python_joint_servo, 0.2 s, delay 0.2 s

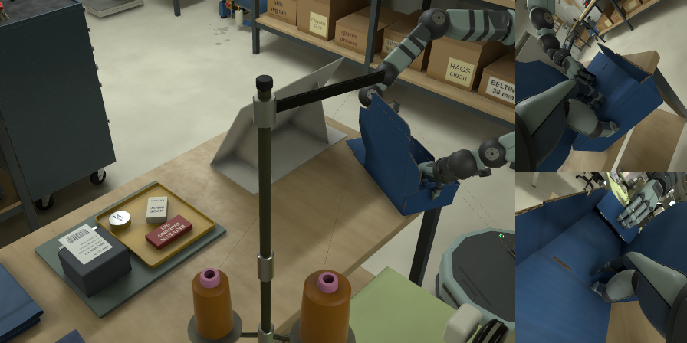R joints 99 21 46 63 14 -44 -101, 582 -102 834, -3 3 -100, 12 99 3, 0, tips 12 35 102, 18 44 104, 3 45 103, -11 46 102. L joints 109 24 38 76 1 -42 -95, 555 93 877, 0 -9 -100, -5 99 -9, 38, tips 13 -13 105, 18 -62 105, 3 -64 104, -11 -62 102. Torso joints 697. Base. Camera 1306 1029 1808, -23 -76 -61, -96 30 -1
right.servo_j([1.733, 0.371, 0.795, 1.093, 0.237, -0.772, -1.764])
right.gripper.move(0.000)
right.move_thumb(0.012, 0.035, 0.102)
right.move_index(0.018, 0.044, 0.104)
right.move_middle(0.003, 0.045, 0.103)
right.move_ring(-0.011, 0.046, 0.102)
left.servo_j([1.910, 0.427, 0.657, 1.327, 0.023, -0.742, -1.658])
left.gripper.move(0.038)
left.move_thumb(0.013, -0.013, 0.105)
left.move_index(0.018, -0.062, 0.105)
left.move_middle(0.003, -0.064, 0.104)
left.move_ring(-0.011, -0.062, 0.102)
torso.move(0.697)
base.move(0.000, 0.000, 0.000)

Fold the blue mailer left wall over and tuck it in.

right.servo_j([1.720, 0.360, 0.793, 1.072, 0.237, -0.784, -1.764])
right.move_thumb(0.017, 0.063, 0.086)
right.move_index(0.016, 0.027, 0.095)
right.move_middle(0.004, 0.038, 0.100)
right.move_ring(-0.010, 0.043, 0.100)
left.servo_j([1.905, 0.376, 0.620, 1.304, 0.058, -0.724, -1.659])
left.gripper.move(0.026)
left.move_thumb(0.013, -0.020, 0.103)
left.move_index(0.017, -0.060, 0.105)
left.move_middle(0.003, -0.064, 0.105)
left.move_ring(-0.011, -0.061, 0.102)
torso.move(0.696)
